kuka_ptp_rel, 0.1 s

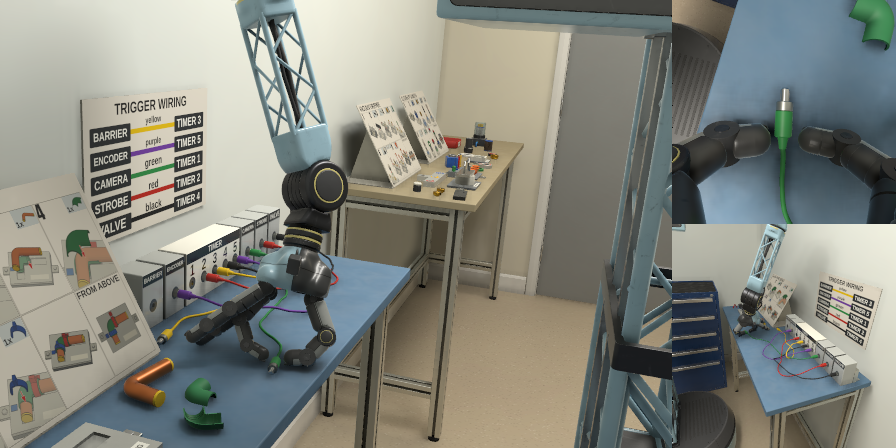R joints 18 85 -4 115 -74 -33 36, 415 -23 867, 1 48 -88, 97 20 12, 22, tips 0 -23 156, 30 125 157, 0 22 160, -30 125 157. Torso joints 915. Camera 48 921 1350, 28 -93 -25, -95 -30 6

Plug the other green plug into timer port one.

GRIP(14.8)
SET_thumb({thumb_x 0.0, thumb_y 1.0, thumb_z 0.0})
SET_middle({middle_x 0.0, middle_y -2.0, middle_z 0.0})
